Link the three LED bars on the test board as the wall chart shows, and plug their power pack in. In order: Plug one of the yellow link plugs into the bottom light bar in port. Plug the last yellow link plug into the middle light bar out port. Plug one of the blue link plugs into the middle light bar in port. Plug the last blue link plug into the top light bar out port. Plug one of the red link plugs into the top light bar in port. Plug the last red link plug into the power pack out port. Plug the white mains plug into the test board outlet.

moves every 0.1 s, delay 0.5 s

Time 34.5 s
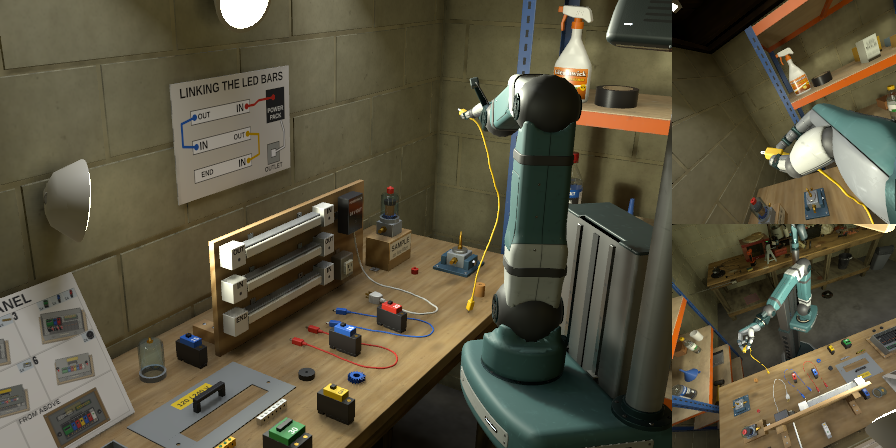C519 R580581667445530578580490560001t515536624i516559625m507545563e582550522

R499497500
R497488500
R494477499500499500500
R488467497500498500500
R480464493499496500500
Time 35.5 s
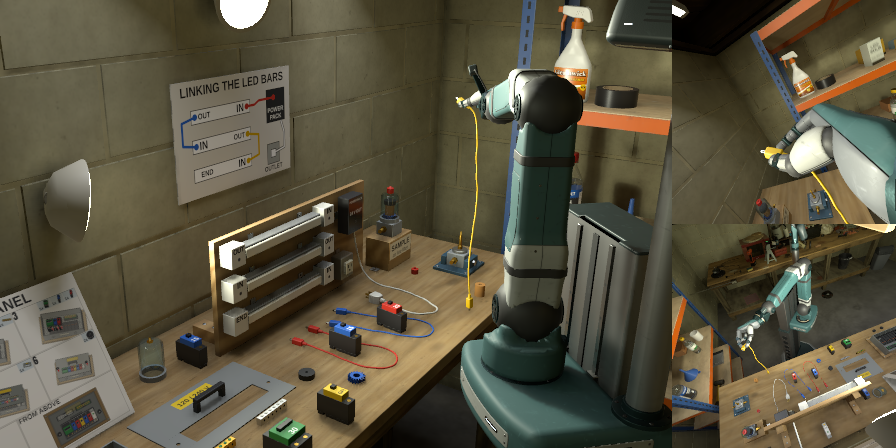C519 R576570666443530577578490562001t516536624i516559625m507545562e582550519

R453484475487489498500
R450487472489488498500
R448491470491487498500
R445494468493486498500
R442497466494485498500
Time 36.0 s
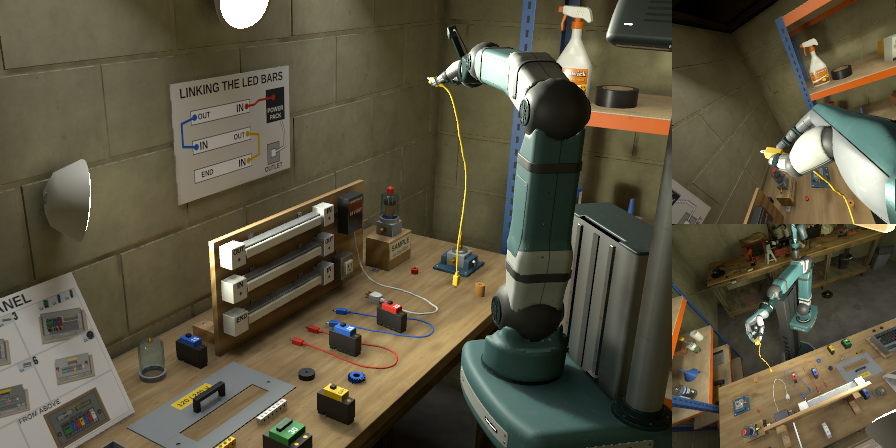C519 R558559655435543562569501572001t516536624i516559625m507545562e583550514

R440499463495484498500
R439499462496484499500
R437500460498483499500
R435501458499482500500
R433500456500482501500
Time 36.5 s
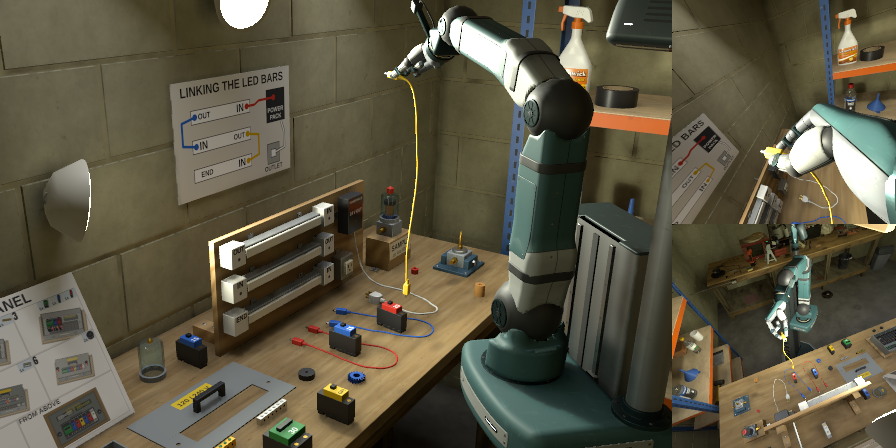C519 R533554640426555538553513584001t516536624i516559625m507545562e585550514

R431501454501482502500
R430502452502481503500
R431504452504482504500
R435507454505483507500
R443511457506486509500
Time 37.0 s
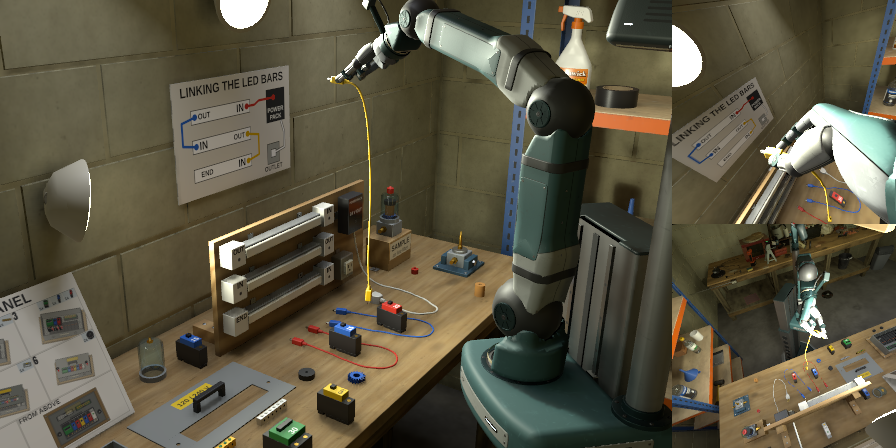C519 R502554619420559513528517595001t516536624i516559625m507545562e586550516

R455515462507488511500t501516494
R466518468508491513500
R476522475508493515500
R484527481507495515500
R493533487506497512500
